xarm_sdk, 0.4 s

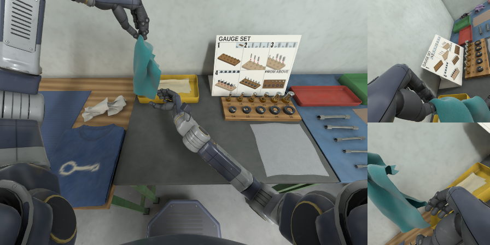R 510 110 181, 37 92 -8, 93 -38 0, 46, tips 15 17 124, 21 77 125, 4 78 125, -13 79 121, -27 80 109. L 568 125 385, 15 -26 -95, -48 83 -30, 0, tips 12 -35 125, 17 -48 125, 5 -49 126, -12 -47 122, -28 -49 110. Base. Head 0 54. Camera 106 1 582, 58 0 -81, 0 -100 0
right.set_servo_cartesian([510.0, 110.3, 181.4, -178.0, -85.2, 65.9])
right.set_gripper_position(407)
right.move_thumb(14.9, 16.6, 124.3)
right.move_index(21.2, 77.5, 125.2)
right.move_middle(3.9, 77.6, 125.2)
right.move_ring(-12.9, 78.6, 121.4)
right.move_little(-27.1, 80.0, 108.7)
left.set_servo_cartesian([567.9, 124.6, 385.5, -162.4, 0.0, -150.0])
left.set_gripper_position(0)
left.move_thumb(11.5, -35.5, 125.2)
left.move_index(17.3, -48.2, 124.7)
left.move_middle(4.7, -49.3, 125.9)
left.move_ring(-12.3, -46.8, 121.8)
left.move_little(-27.7, -49.0, 109.6)
base.move(0.0, 0.0, 0.0)
head.move(0.1, 54.4)

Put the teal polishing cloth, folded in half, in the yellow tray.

right.set_servo_cartesian([518.1, 129.9, 182.9, -178.2, -85.2, 66.0])
right.set_gripper_position(413)
right.move_thumb(15.0, 15.9, 124.3)
right.move_index(21.2, 78.1, 125.2)
right.move_middle(3.9, 77.5, 125.2)
right.move_ring(-13.0, 78.4, 121.4)
left.set_servo_cartesian([567.8, 124.7, 385.5, -162.4, 0.0, -150.0])
left.move_thumb(17.6, -60.9, 115.6)
left.move_index(19.2, -35.8, 119.7)
left.move_middle(4.9, -43.0, 122.7)
left.move_ring(-12.5, -47.6, 121.7)
left.move_little(-27.8, -49.4, 109.6)
